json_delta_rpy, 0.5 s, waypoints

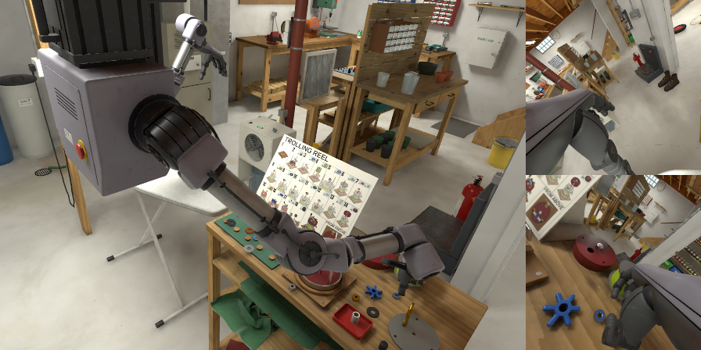R 549 -563 36, 0 0 -100, 94 34 0, 14, tips 15 26 108, 23 66 110, 5 44 75, -11 40 66, -27 38 60. L 592 425 415, 0 0 -100, -100 0 0, 96, tips 15 12 123, 26 -105 124, 5 -106 125, -16 -106 122, -40 -102 103. Base. Camera -272 -761 805, 62 60 -51, 73 -68 7

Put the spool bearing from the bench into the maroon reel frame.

{"right": {"position": {"x": -0.3, "y": 1.3, "z": -45.0}, "rotation": {"roll": 0.1, "pitch": 0.0, "yaw": 4.5}, "thumb": {"thumb_x": -0.2, "thumb_y": -0.5, "thumb_z": 0.0}, "index": {"index_x": -0.1, "index_y": 0.2, "index_z": 0.1}, "middle": {"middle_x": 0.0, "middle_y": 0.7, "middle_z": -0.5}, "ring": {"ring_x": 0.0, "ring_y": 0.0, "ring_z": 0.3}, "little": {"little_x": 0.0, "little_y": 0.0, "little_z": 0.1}}, "left": {"thumb": {"thumb_x": 0.0, "thumb_y": -0.1, "thumb_z": 0.0}}, "base": {"forward": 0.0, "left": 0.1, "turn_left": 0.0}}
